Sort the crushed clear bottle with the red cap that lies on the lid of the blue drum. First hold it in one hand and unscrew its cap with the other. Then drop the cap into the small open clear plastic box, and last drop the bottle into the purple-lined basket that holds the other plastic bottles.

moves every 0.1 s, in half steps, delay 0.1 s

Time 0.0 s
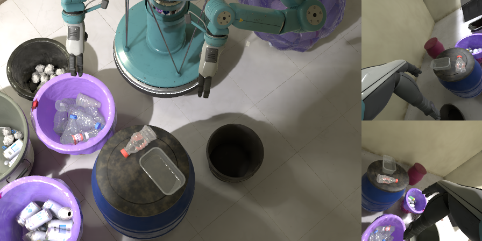C571 R440869430500600500489500401096t515488623i521606624m504606625e409862504 L533862412500600500511500599096t515512623i521394624m504394625e605835449

hold
R507492492500496500500 L508492496
R519478479498488499500 L522478490
R535462463496478499500 L540460481
R547446450496470499500 L555444473
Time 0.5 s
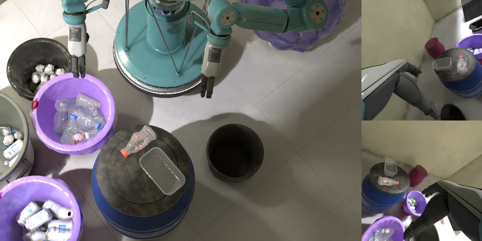C571 R442866427500600499495499400096t515488623i521606624m504606625e410862501 L536859410500600500511500599096t515512623i521394624m504394625e607833449

R554436442496464499500 L564434470
R557434439496462499500 L567432469
R558436437494464498500 L567432469
R559440435494464498500 L567432469
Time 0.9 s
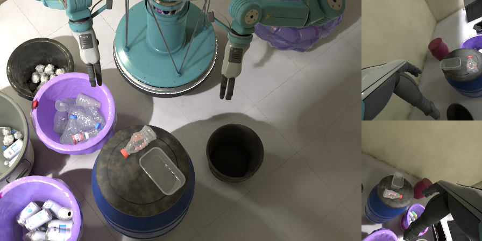C571 R454853415501600497520497402096t515488623i521606624m504606625e414857481 L549845404500600500511500599096t515512623i521394624m504394625e616824451

R562446432495464496500 L567432469
R565454428495464496500 L564432470
R567468427494466498500 L564432470
R571484424494468498500 L567432469
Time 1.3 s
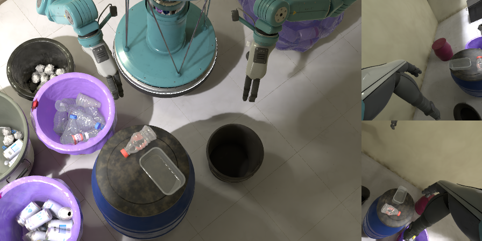C571 R467842400504600494545493411096t515488623i521606624m504606625e421848464 L563830397500600500511500599096t515512623i521394624m504394625e622815454

R564494430494472498500e525458455 L559440473
R554500442496478499500e509458465 L549452478
R533502462496486499500e503470478 L530468486
R514502483 L513486494
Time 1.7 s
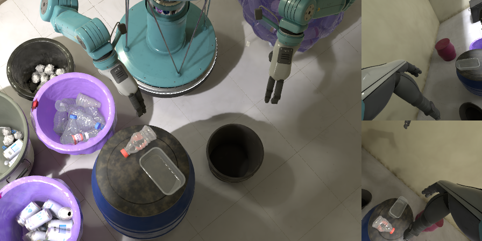C571 R480841386505600493561491421096t515488623i521606624m504606625e426839454 L574819392500600500511500599096t515512623i521394624m504394625e625809456

hold
L500500500
hold
hold
R500502500
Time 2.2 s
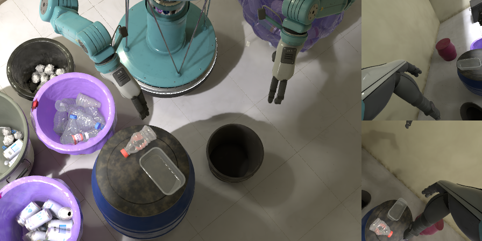C571 R480841385506599492562490422096t515488623i521606624m504606625e426837453 L575818392500600500511500599096t515512623i521394624m504394625e625808456

R500508500e498506499 L500506500e502504501
R500516500503500499500e497516497 L501516498e501516498
R501526498e496526492 L499526497e500530494
R499534497e494538492 L499536497e499540491
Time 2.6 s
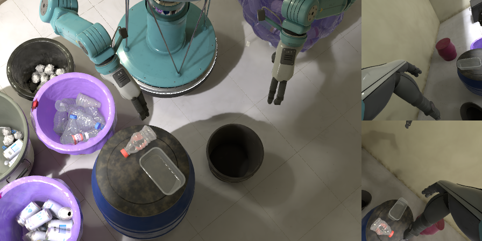C571 R480843385507600493562490422096t515488623i521606624m504606625e426839452 L575820391500600500511500599096t515512623i521394624m504394625e625810456

R498544499e494546492 L498544499e501548492
R500550500e494552494 L500550500502500501500e504550495
R501556498e496554494 L501554498e504550495
R501550498e496552492 L501550498e504548495
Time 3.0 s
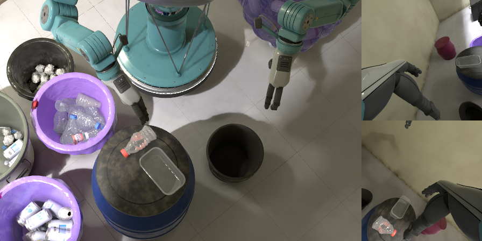C571 R480853385507600493562490422096t515488623i521606624m504606625e425848451 L575830391500600501511499599096t515512623i521394624m504394625e626819454

R500542500e495548490 L500542500e504546493
R500540500e495546488 L500542500e502544492
R500544500e495548490 L500544500e504544493
R500542500e495548488 L500542500e502542492
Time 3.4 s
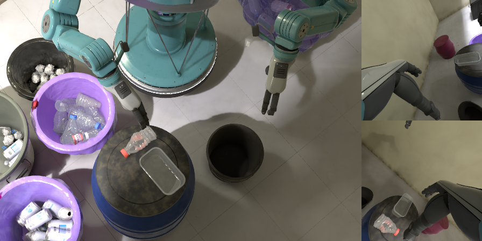C571 R480863384507600493562490422096t515488623i521606624m504606625e424859449 L575840391500600500511500599096t515512623i521394624m504394625e626829453

R500542500e495548488 L500542500e503542490
R500544500e495550488 L500544500e504544493
R500542500e496550486 L500544500e505544491
R500542500e496550486 L501542498e505544491
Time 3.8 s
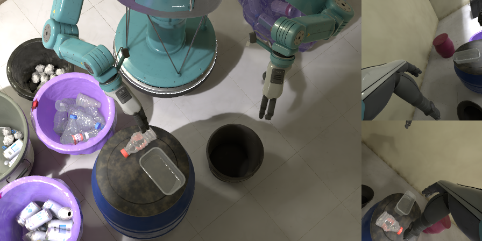C571 R480873385507600493562490422096t515488623i521606624m504606625e423870447 L575849391500600501511499599096t515512623i521394624m504394625e627838452

R500544500502500501500e496550486 L501544498e504542493
R500544500e496548486 L500542500e504542493
R500544500e495550488 L500542500e504540493
R500542500e495550488 L500544500e506540494
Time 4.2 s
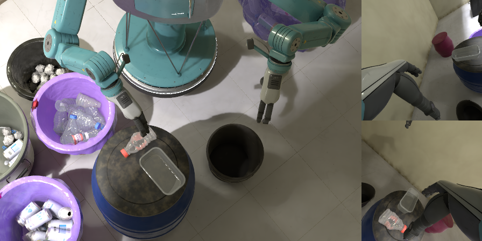C571 R480882385506600493562491422096t515488623i521606624m504606625e422880444 L575858391500600501511499599096t515512623i521394624m504394625e628848450

R500542500e495550488 L500544500e506540494
R500542500e496548486 L499542502e506538494
R500540500e496548486 L499540502e506538494
R500540500e496548486 L500540500e506536496
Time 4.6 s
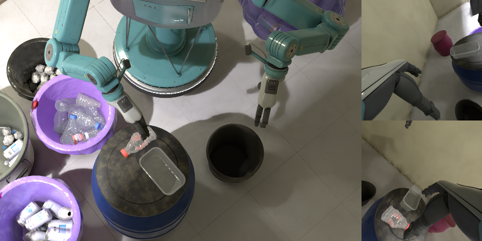C571 R480891385506600493562491422096t515488623i521606624m504606625e421891441 L575867391500600501511499599096t515512623i521394624m504394625e630856449

R500540500e496548486 L500540500e506534496
R500540500e494548486 L502540501e507534498
R500538500e494548486 L499540502e507532498
R499538502500500500500e495546484 L499538502e507530498
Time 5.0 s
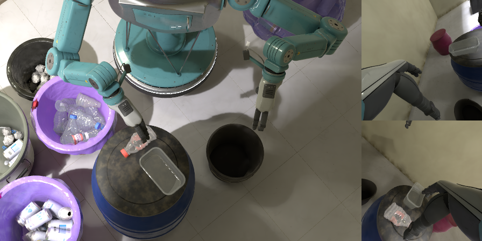C571 R480899385506600493562491422096t515488623i521606624m504606625e420901438 L575876391500600501511499599096t515512623i521394624m504394625e631864449

R499530502498500499500e496544480 L499530502e506530496
R500522500e498536479 L501522503e504526495
R502512501e499520485 L502512501498500499500e504514499
R501502503
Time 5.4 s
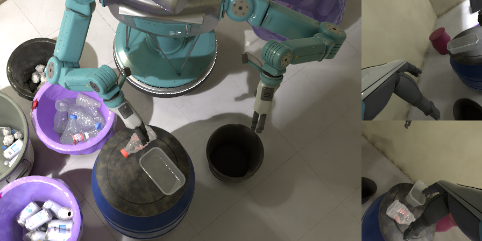C571 R480905385506600493562490422096t515488623i521606624m504606625e419910434 L575882391500600501511499599096t515512623i521394624m504394625e632870448

L499500502
hold
hold
hold
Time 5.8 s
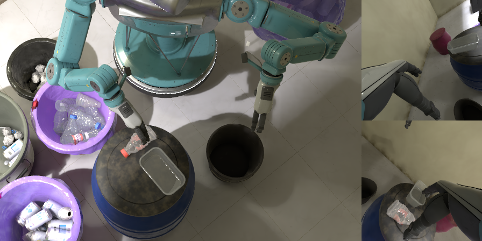C571 R480905385507600493562490422096t515488623i521606624m504606625e419910434 L575882392500600499511501599096t515512623i521394624m504394625e633870448

hold
hold
Li501500500m501500500
Li502500500m502500500
hold
Li502500500
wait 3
R500518500
R500534500
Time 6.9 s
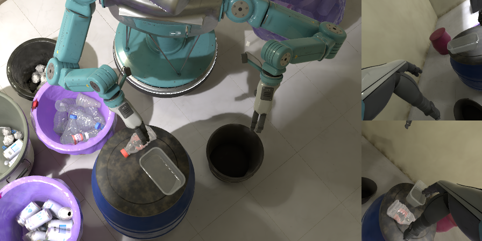C571 R480905385507600493562490422096t515488623i521606624m504606625e419910434 L575882392500600500511500599096t515512623i524395624m506394625e633870448

R500544500497500501500
R500546500
R500540500
R500528500
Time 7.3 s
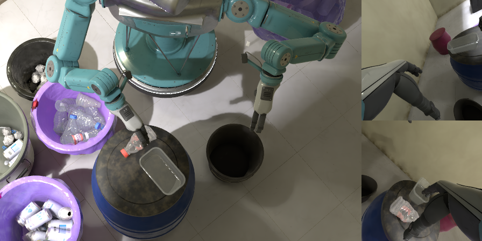C571 R480913385506599492562490422096t515488623i521606624m504606625e417914439 L575882392500600500511500599096t515512623i524395624m506394625e633870448

R500516500
hold
hold
hold
